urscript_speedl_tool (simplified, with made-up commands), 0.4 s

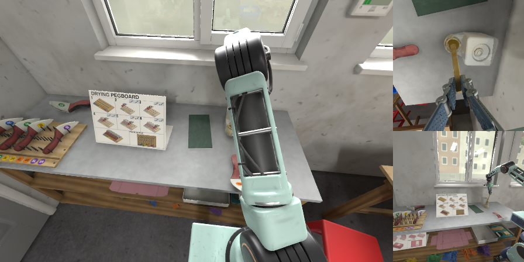R 250 508 652, 29 96 3, -8 0 100, 13. Base. Head 6 49. Camera 762, 0 75 66, 100 0 0

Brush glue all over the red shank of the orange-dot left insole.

speedl(in_tool([0.001, -0.002, -0.011, 0.00, -0.02, 0.00]), a=5)
rq_move(237)
set_base([0.000, 0.000, 0.000])
set_head([0.00, 0.00])
